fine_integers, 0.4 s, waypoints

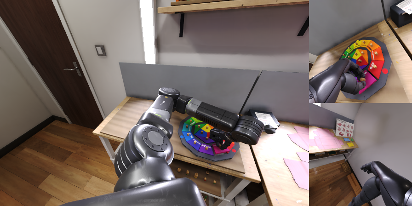R 314 -387 552, 0 0 -100, 100 0 0, 96, tips 15 -12 123, 21 106 124, 4 106 125, -13 107 122, -28 104 102. L 382 353 75, -1 -12 -99, -13 -98 12, 6, tips 15 -34 125, 24 -55 125, 7 -55 126, -10 -40 63, -21 -40 57. Base. Head 79 36. Camera 34 85 582, 12 80 -59, 98 -19 -5
31430,-38680,55161,22201,22202,37,9600,1493,-1202,12307,2112,10564,12424,394,10632,12533,-1255,10667,12163,-2816,10435,10223,38240,35276,7544,30170,-2002,-1,583,1494,-3412,12460,2359,-5506,12519,672,-5486,12579,-975,-4039,6283,-2145,-3980,5663,0,0,0,13807,6216

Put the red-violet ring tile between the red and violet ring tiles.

31343,-38625,55173,22192,22193,41,9600,1492,-1200,12307,2113,10562,12425,393,10631,12533,-1256,10666,12164,-2816,10434,10224,38464,35093,6703,30165,-2012,49,234,1513,-3707,12358,2396,-5422,12457,662,-5329,12517,-981,-4043,6334,-2122,-3984,5651,-2,-10,-1,13801,6213
